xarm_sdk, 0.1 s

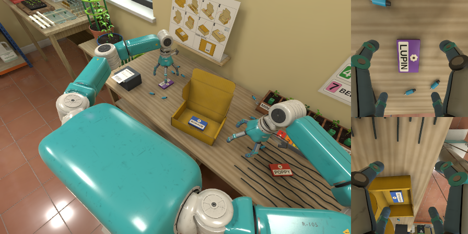R 381 -256 165, 1 26 -96, -70 69 18, 106, tips 0 -60 123, 60 0 123, 0 60 123, -60 0 123. L 596 287 85, 0 -1 -100, 59 -81 1, 122, tips 0 67 123, 68 0 123, 0 -68 123, -68 0 123. Base. Camera -51 -229 733, 51 34 -79, 59 -81 3
right.set_servo_cartesian([381.3, -256.4, 165.3, 169.2, 10.9, -136.5])
right.set_gripper_position(713)
right.move_thumb(0.0, -59.6, 123.2)
right.move_index(59.6, 0.0, 123.4)
right.move_middle(0.0, 59.6, 123.4)
right.move_ring(-59.6, 0.0, 123.5)
left.set_servo_cartesian([596.1, 286.6, 84.7, 179.5, 0.4, 36.1])
left.set_gripper_position(822)
left.move_thumb(0.0, 67.4, 123.0)
left.move_index(67.9, 0.0, 123.0)
left.move_middle(0.0, -68.0, 123.0)
left.move_ring(-67.9, 0.0, 123.3)
base.move(0.0, 0.0, 0.0)

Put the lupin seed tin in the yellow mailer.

right.set_servo_cartesian([381.3, -256.3, 165.2, 169.2, 10.9, -136.5])
right.move_index(59.5, 0.0, 123.3)
right.move_middle(0.0, 60.4, 123.0)
right.move_ring(-59.8, 0.0, 123.5)
left.set_servo_cartesian([595.6, 286.8, 77.1, 179.4, 0.4, 36.1])
left.set_gripper_position(780)
left.move_thumb(0.0, 62.4, 123.0)
left.move_index(62.9, 0.0, 123.0)
left.move_middle(0.0, -63.0, 123.0)
left.move_ring(-62.9, 0.0, 123.3)
